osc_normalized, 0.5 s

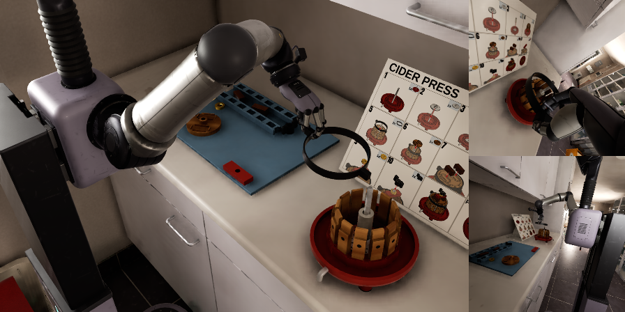R 409 -287 223, 0 -8 -100, -3 -100 8, 18, tips 13 23 104, 20 53 106, 6 54 105, -9 36 47. Base. Camera -233 -891 868, 46 63 -63, 78 -63 -7

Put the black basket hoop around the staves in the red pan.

[-0.090, -0.529, -0.126, 0.018, 0.002, 0.015, 0.93, 0.000, 0.000, 0.000, 0.000, 0.000, 0.000, 0.000, 0.000, 0.000, 0.000, 0.000, 0.000, 0.000, 0.000, 0.000]
